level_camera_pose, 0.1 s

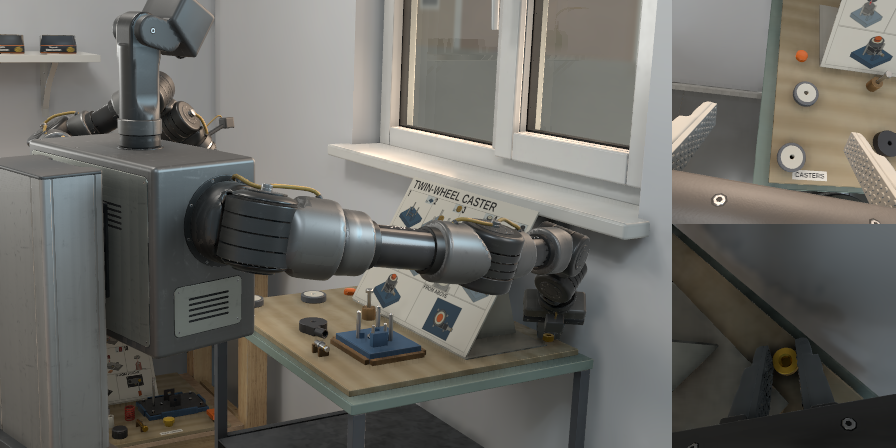R 427 599 1852, 9 72 69, 99 0 -13, 21. L -191 389 2091, 62 74 25, 38 0 -93, 110. Base. Camera 631, 0 21 98, 100 -2 0
R607650713509572569599500487021 L452597773562574525538500407110 B500500500

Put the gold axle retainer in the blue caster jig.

R607649710509572569599500487010
